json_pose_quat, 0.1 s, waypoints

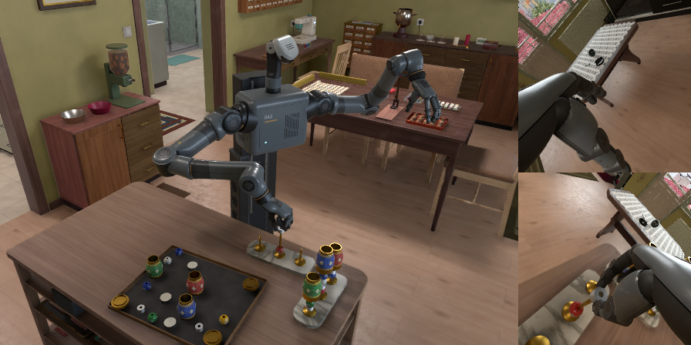R 470 -208 144, 0 1 -100, 66 75 0, 7, tips 17 31 123, 25 64 124, 6 45 64, -14 43 56. L 422 462 445, 0 0 -100, -100 0 0, 96, tips 17 13 122, 29 -106 123, 6 -107 125, -18 -107 121. Camera 1442 -857 1020, -76 43 -49, 49 87 2
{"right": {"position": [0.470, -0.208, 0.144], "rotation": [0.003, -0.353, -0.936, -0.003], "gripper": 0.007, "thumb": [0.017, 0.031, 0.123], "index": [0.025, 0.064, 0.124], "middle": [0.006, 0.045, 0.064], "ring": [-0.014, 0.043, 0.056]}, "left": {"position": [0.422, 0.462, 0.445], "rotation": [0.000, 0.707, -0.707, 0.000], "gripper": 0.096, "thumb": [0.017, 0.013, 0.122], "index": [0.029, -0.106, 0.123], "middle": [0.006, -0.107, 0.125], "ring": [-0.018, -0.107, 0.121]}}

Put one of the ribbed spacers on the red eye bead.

{"right": {"position": [0.470, -0.208, 0.139], "rotation": [0.002, -0.353, -0.935, -0.003], "gripper": 0.000, "thumb": [0.020, 0.043, 0.120], "index": [0.024, 0.053, 0.121], "middle": [0.006, 0.044, 0.063], "ring": [-0.013, 0.043, 0.057]}, "left": {"position": [0.423, 0.462, 0.445], "rotation": [0.000, 0.708, -0.706, 0.000]}}
